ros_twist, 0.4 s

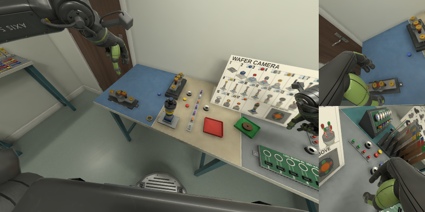R 395 -600 97, -1 -3 -100, -17 -98 4, 12, tips 15 28 124, 15 66 125, 6 43 74, -10 40 66, -21 39 59. L 481 198 314, 0 0 -100, -100 1 0, 63, tips 15 -7 125, 24 -85 126, 6 -86 126, -10 -41 66, -22 -39 60. Base. Head 6 50. Camera 98 6 545, 63 6 -77, 10 -99 0

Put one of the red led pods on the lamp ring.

right_twist: {linear: {x: -0.021, y: -0.254, z: -0.048}, angular: {x: 0.00, y: 0.00, z: 0.00}}
right_gripper: {position: 0.013}
right_thumb: {thumb_x: 0.000, thumb_y: 0.000, thumb_z: 0.000}
right_index: {index_x: 0.000, index_y: 0.000, index_z: 0.000}
right_middle: {middle_x: 0.000, middle_y: 0.000, middle_z: 0.000}
right_ring: {ring_x: 0.000, ring_y: 0.000, ring_z: 0.000}
right_little: {little_x: 0.000, little_y: 0.000, little_z: 0.000}
left_twist: {linear: {x: 0.000, y: -0.001, z: 0.000}, angular: {x: 0.00, y: 0.00, z: 0.00}}
left_gripper: {position: 0.063}
left_thumb: {thumb_x: 0.000, thumb_y: 0.000, thumb_z: 0.000}
left_index: {index_x: 0.000, index_y: 0.000, index_z: 0.000}
left_middle: {middle_x: 0.000, middle_y: 0.000, middle_z: 0.000}
left_ring: {ring_x: 0.000, ring_y: 0.000, ring_z: 0.000}
left_little: {little_x: 0.000, little_y: 0.000, little_z: 0.000}
cmd_vel: {linear: {x: 0.000, y: 0.000}, angular: {z: 0.000}}
head: {pan: 0.00, tilt: 0.00}
